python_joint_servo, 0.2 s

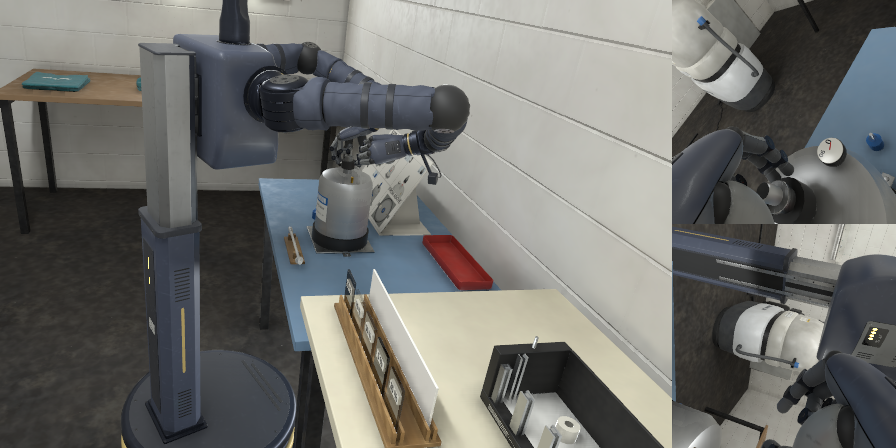R joints 102 50 -123 100 -15 73 -1, 400 -106 1043, 3 86 -50, -100 4 0, 15, tips 15 25 124, 16 68 125, 6 43 75, -10 40 66, -21 39 59. L joints 94 4 -107 78 110 -110 -160, 458 39 993, 0 0 -100, 60 -80 0, 50, tips 14 -14 124, 24 -79 126, 6 -79 125, -10 -40 66, -22 -39 59. Torso joints 748. Base. Camera -510 -1206 1502, 55 72 -42, 82 -56 10
right.servo_j([1.780, 0.866, -2.155, 1.753, -0.255, 1.267, -0.020])
right.gripper.move(0.015)
right.move_thumb(0.015, 0.025, 0.124)
right.move_index(0.016, 0.068, 0.125)
right.move_middle(0.006, 0.043, 0.075)
right.move_ring(-0.010, 0.040, 0.066)
right.move_little(-0.021, 0.039, 0.059)
left.servo_j([1.647, 0.062, -1.866, 1.362, 1.923, -1.914, -2.792])
left.gripper.move(0.050)
left.move_thumb(0.014, -0.014, 0.124)
left.move_index(0.024, -0.079, 0.126)
left.move_middle(0.006, -0.079, 0.125)
left.move_ring(-0.010, -0.040, 0.066)
left.move_little(-0.022, -0.039, 0.059)
torso.move(0.748)
base.move(0.000, 0.000, 0.000)

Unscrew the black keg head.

right.gripper.move(0.016)
right.move_index(0.015, 0.068, 0.125)
left.servo_j([1.646, 0.062, -1.866, 1.358, 1.926, -1.914, -2.787])
left.gripper.move(0.043)
left.move_thumb(0.015, -0.019, 0.124)
left.move_index(0.024, -0.074, 0.125)
left.move_middle(0.006, -0.074, 0.125)
left.move_little(-0.021, -0.039, 0.060)
